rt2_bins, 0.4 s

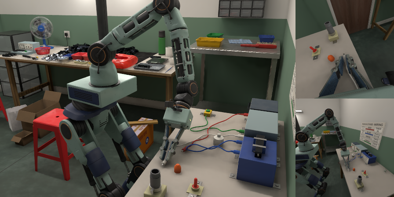R 479 -179 809, 10 -75 -65, -99 -12 -1, 12. Camera 906 -906 1359, -53 77 -36, 83 56 -2

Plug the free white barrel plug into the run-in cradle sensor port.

0 131 129 167 126 128 175 255
